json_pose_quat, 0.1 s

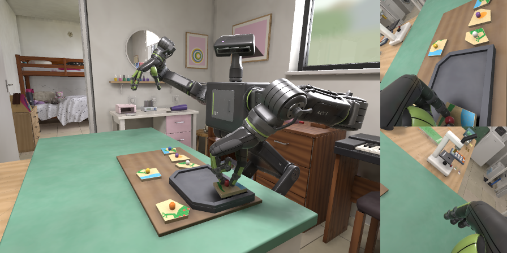R 418 -156 1054, 0 0 -100, 100 0 0, 96, tips 15 -12 123, 21 106 124, 4 106 125, -13 107 122, -28 104 102. L 454 451 856, 0 0 -100, -59 81 0, 1, tips 15 -35 124, 16 -58 126, 6 -44 67, -10 -41 59, -22 -40 54. Camera 777 807 1083, -51 -83 -20, -85 52 1
{"right": {"position": [0.418, -0.156, 1.054], "rotation": [0.000, 0.707, 0.707, -0.001], "gripper": 0.096, "thumb": [0.015, -0.012, 0.123], "index": [0.021, 0.106, 0.124], "middle": [0.004, 0.106, 0.125], "ring": [-0.013, 0.107, 0.122], "little": [-0.028, 0.104, 0.102]}, "left": {"position": [0.454, 0.451, 0.856], "rotation": [0.001, -0.309, 0.951, -0.001], "gripper": 0.001, "thumb": [0.015, -0.035, 0.124], "index": [0.016, -0.058, 0.126], "middle": [0.006, -0.044, 0.067], "ring": [-0.010, -0.041, 0.059], "little": [-0.022, -0.040, 0.054]}}

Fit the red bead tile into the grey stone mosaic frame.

{"right": {"position": [0.418, -0.157, 1.054], "rotation": [0.000, 0.707, 0.707, 0.000]}, "left": {"position": [0.453, 0.449, 0.854], "rotation": [-0.003, -0.309, 0.951, 0.004], "gripper": 0.000, "thumb": [0.016, -0.041, 0.123], "index": [0.017, -0.052, 0.124], "little": [-0.021, -0.040, 0.054]}}
